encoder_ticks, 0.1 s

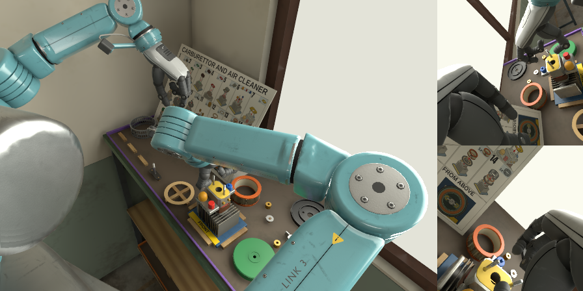R joints 131 31 -97 122 80 -100 114, 481 -127 159, 1 0 -100, 89 -45 1, 26, tips 16 19 106, 16 75 108, 6 43 74. L joints 125 17 -84 57 126 -83 -41, 575 38 265, 0 0 -100, -5 100 0, 12, tips 15 -28 124, 15 -66 126, 6 -44 74. Torso joints 197. Base. Camera 82 -282 620, 71 28 -64, 40 -92 4
3540,2398,946,3438,2960,906,3349,26,16,19,106,16,75,108,6,43,74,3465,2237,1093,2694,3482,1102,1585,12,15,-28,124,15,-66,126,6,-44,74,197,0,0,2048

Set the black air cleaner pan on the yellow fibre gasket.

3540,2398,946,3438,2960,907,3349,47,17,2,118,16,100,114,5,58,97,3465,2237,1093,2694,3482,1102,1585,12,15,-28,124,15,-66,126,6,-44,74,197,0,0,2048
